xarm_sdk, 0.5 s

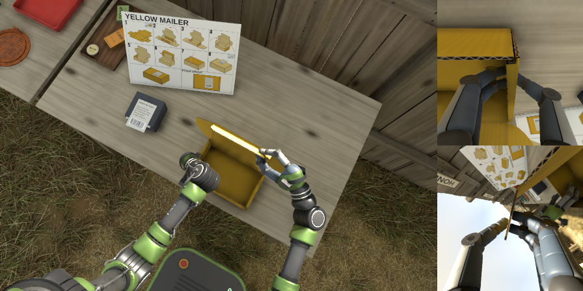R 620 38 1117, 25 96 -16, -60 2 -80, 0, tips 0 -9 144, 12 9 145, -12 2 144. L 544 232 891, 27 1 -96, 11 99 4, 4, tips 0 11 143, 12 -11 145, -12 -9 144. Base. Camera 325 33 2179, 23 12 -96, 48 -88 0
right.set_servo_cartesian([620.4, 37.6, 1117.0, -101.4, 35.2, -21.2])
right.set_gripper_position(0)
right.move_thumb(0.0, -9.5, 144.1)
right.move_index(11.5, 9.4, 145.3)
right.move_middle(-11.5, 1.7, 143.7)
left.set_servo_cartesian([543.6, 232.4, 891.4, 177.4, 15.4, 173.3])
left.set_gripper_position(26)
left.move_thumb(0.0, 11.3, 143.0)
left.move_index(11.5, -10.7, 144.5)
left.move_middle(-11.5, -8.7, 143.9)
base.move(0.0, 0.0, 0.0)

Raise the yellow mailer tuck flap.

right.set_servo_cartesian([634.8, 37.3, 1053.6, -88.8, -1.1, -36.5])
right.move_thumb(0.0, 12.7, 132.1)
right.move_index(11.5, -2.0, 140.3)
right.move_middle(-11.5, -10.4, 137.1)
left.set_servo_cartesian([544.4, 232.5, 891.3, 177.3, 15.4, 173.1])
left.set_gripper_position(3)
left.move_thumb(0.0, -6.6, 134.2)
left.move_index(11.5, 4.0, 138.5)
left.move_middle(-11.5, 4.3, 137.9)
base.move(0.0, -0.2, 0.0)
